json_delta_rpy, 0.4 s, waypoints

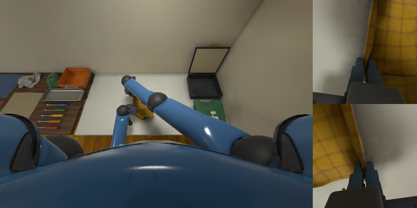R 566 193 33, 13 0 -99, 0 100 0, 9. L 430 191 28, 43 -1 -90, 0 -100 1, 9. Base. Head 0 63. Camera 94 0 796, 45 0 -89, 0 -100 0

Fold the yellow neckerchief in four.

{"right": {"position": {"x": -0.7, "y": 0.0, "z": -0.4}, "grip": 0.06}, "left": {"position": {"x": 0.1, "y": 1.0, "z": -1.3}, "grip": 0.06}, "base": {"forward": 0.0, "left": -0.1, "turn_left": 0.0}}
